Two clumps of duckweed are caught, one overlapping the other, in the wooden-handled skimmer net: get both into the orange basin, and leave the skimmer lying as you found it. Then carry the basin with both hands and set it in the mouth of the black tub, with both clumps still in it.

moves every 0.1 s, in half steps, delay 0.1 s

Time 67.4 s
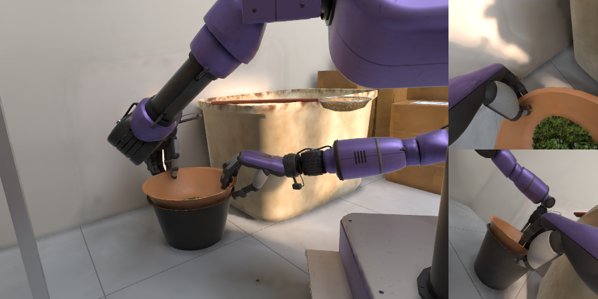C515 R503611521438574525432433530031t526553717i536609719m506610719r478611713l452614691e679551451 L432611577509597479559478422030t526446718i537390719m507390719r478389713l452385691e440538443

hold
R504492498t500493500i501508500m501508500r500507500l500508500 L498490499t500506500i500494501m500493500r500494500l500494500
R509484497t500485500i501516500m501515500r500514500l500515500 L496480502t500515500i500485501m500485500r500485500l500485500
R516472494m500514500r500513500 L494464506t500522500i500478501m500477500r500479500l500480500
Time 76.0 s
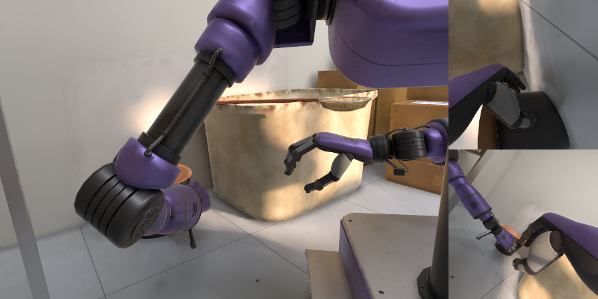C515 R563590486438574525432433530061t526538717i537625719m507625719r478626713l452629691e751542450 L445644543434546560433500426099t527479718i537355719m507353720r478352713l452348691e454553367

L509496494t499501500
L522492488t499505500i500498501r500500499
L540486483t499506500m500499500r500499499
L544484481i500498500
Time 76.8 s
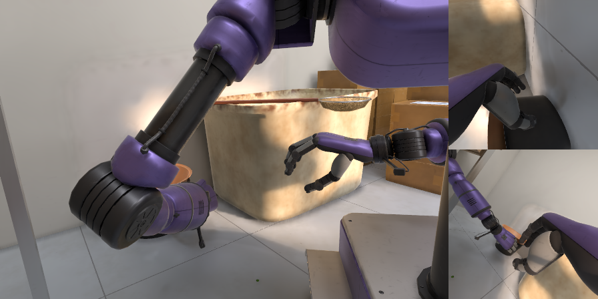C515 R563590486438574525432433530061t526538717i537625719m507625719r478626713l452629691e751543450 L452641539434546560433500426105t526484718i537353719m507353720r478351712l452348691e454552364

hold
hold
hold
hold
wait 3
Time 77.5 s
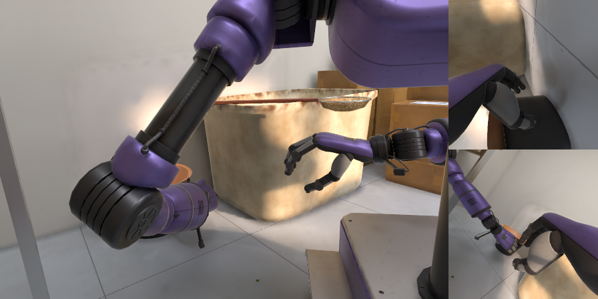C515 R563590486438574525432433530061t526538717i537625719m507625719r478626713l452629691e751542450 L452641539434546560433500426105t526484718i537353719m507353720r478351712l452348691e454552364

L508496495
L515494491
L529488485
L541484481
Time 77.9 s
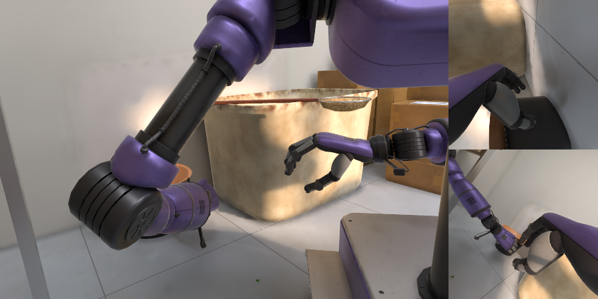C515 R563590486438574525432433530061t526538717i537625719m507625719r478626713l452629691e751543450 L455640537434546560433500426105t526484718i537353719m507353720r478351712l452348691e454551363

L555478474
L561476468
L557478470e505500492
L548482477e504502498
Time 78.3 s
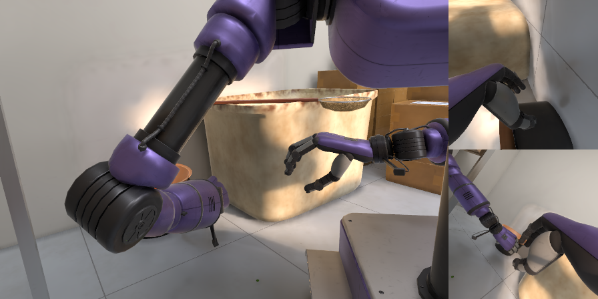C515 R563590486438574525432433530061t526538717i537625719m507625719r478626713l452629691e751543450 L468635531434546560433500426105t526484718i537353719m507353720r478351712l452348691e455550358

L531488485
L521492490
L508496495
hold
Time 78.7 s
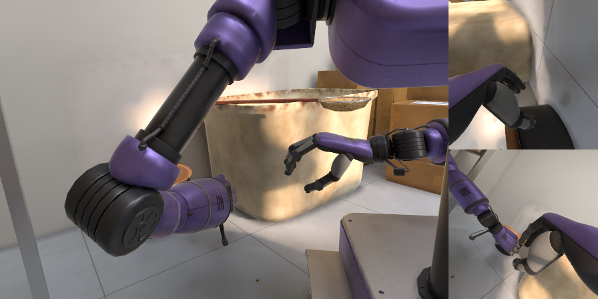C515 R563590486438574525432433530061t526538717i537625719m507625719r478626713l452629691e751543450 L473634529434546560433500426105t526484718i537353719m507353720r478351712l452348691e456550357

hold
L500498500
hold
hold
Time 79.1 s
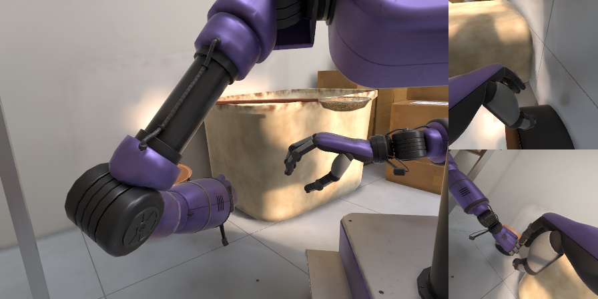C515 R563590486438574525432433530061t526538717i537625719m507625719r478626713l452629691e751543450 L473634529434546560433500426105t526484718i537353719m507353720r478351712l452348691e456550357

hold
hold
hold
hold
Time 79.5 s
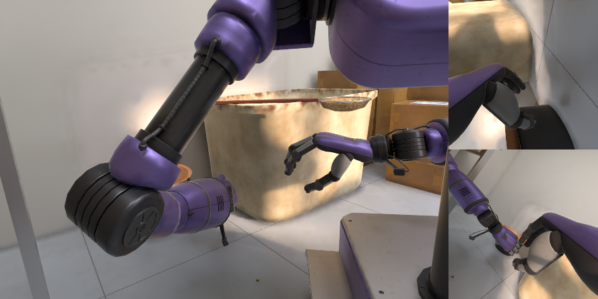C515 R563590486438574525432433530061t526538717i537625719m507625719r478626713l452629691e751543450 L473634529434546560433500426105t526484718i537353719m507353720r478351712l452348691e456550357

hold
hold
hold
hold
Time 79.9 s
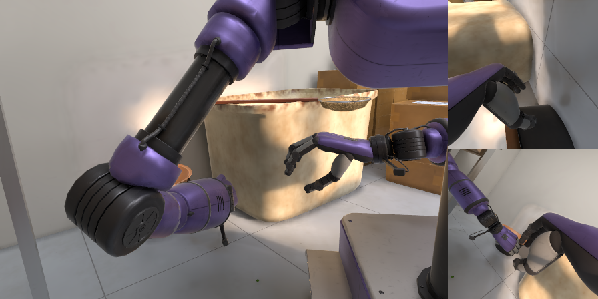C515 R563590486438574525432433530061t526538717i537625719m507625719r478626713l452629691e751543450 L473634529434546560433500426105t526484718i537353719m507353720r478351712l452348691e456550357

done
